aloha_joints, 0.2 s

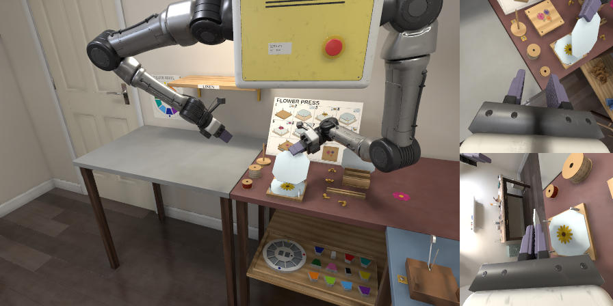R joints -1 9 -26 92 -107 89 -33, 289 -1 152, -40 82 -42, 62 -10 -78, 2. L joints 48 79 -117 133 -32 -23 -102, 242 266 228, 45 -54 -71, -77 -64 0, 40. Torso joints 662. Base. Camera -744 14 633, 88 21 -43, 21 -98 -5
[0.838, 1.386, -2.046, 2.323, -0.561, -0.409, -1.787, 0.42, -0.010, 0.161, -0.455, 1.612, -1.863, 1.554, -0.573, 0.02, 0.662, 0.000, 0.000, 0.000]

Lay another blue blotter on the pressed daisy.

[0.838, 1.386, -2.046, 2.323, -0.563, -0.409, -1.786, 0.42, 0.020, 0.133, -0.483, 1.517, -1.859, 1.565, -0.570, 0.00, 0.662, 0.000, 0.000, 0.000]
